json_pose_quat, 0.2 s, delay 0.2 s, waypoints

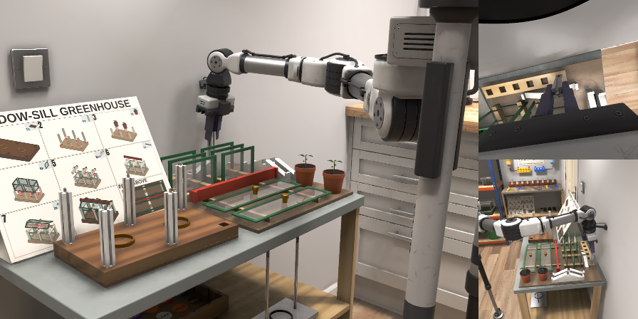R 910 -148 121, 17 0 -98, 0 -100 0, 18. Base. Camera -202 957 446, 65 -72 -25, -74 -67 1
{"arm": {"position": [0.910, -0.148, 0.121], "rotation": [0.002, -0.996, 0.000, -0.087], "gripper": 0.018}, "base": [0.000, 0.000, 0.000]}

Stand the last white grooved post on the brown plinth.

{"arm": {"position": [0.910, -0.148, 0.135], "rotation": [0.002, -0.996, -0.001, -0.087], "gripper": 0.000}}
